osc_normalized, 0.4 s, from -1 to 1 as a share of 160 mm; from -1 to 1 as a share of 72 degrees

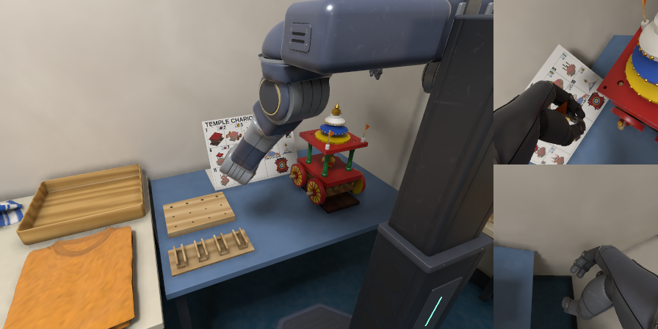R 513 -421 402, -1 0 -100, 87 -50 -1, 42, tips 15 18 124, 23 76 125, 6 75 125, -10 40 66, -21 39 60. L 482 -13 235, 0 0 -100, -91 42 0, 4, tips 16 -37 124, 23 -54 125, 6 -58 125, -10 -43 56, -22 -42 51. Base. Camera -343 458 625, 82 -30 -49, -35 -94 -2

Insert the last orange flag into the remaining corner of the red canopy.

[0.001, -0.002, -0.001, 0.000, 0.000, 0.000, 0.13, 0.000, 0.000, 0.000, 0.000, 0.000, 0.000, 0.000, 0.000, 0.000, 0.000, 0.000, 0.000, 0.000, 0.000, 0.000, 0.026, -0.436, 0.143, 0.000, 0.000, 0.000, 1.00, 0.000, 0.000, 0.000, 0.000, 0.000, 0.000, 0.000, 0.000, 0.000, 0.000, 0.000, 0.000, 0.000, 0.000, 0.000, 0.000, 0.000, 0.000]
